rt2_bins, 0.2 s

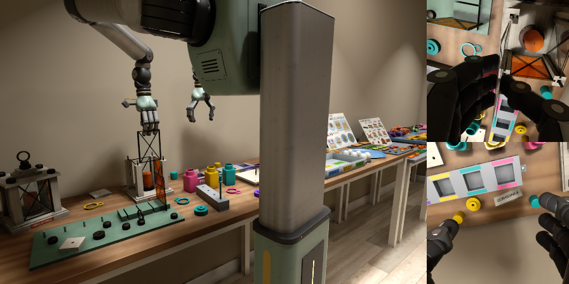R 505 -197 328, 0 0 -100, 27 96 0, 84, tips 0 -51 145, 23 49 147, 0 51 147, -23 49 147. L 505 89 292, -13 1 -99, 99 -5 -13, 0, tips 0 9 144, 23 -5 146, 0 -5 147, -23 -6 146. Base. Camera -416 543 426, 74 -65 -18, -66 -75 -2

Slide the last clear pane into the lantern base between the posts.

0 128 128 128 128 128 128 84 128 128 128 128 128 128 128 128 128 128 128 128 128 127 126 128 128 128 255 128 128 128 128 128 128 128 128 128 128 128 128 128 128 128
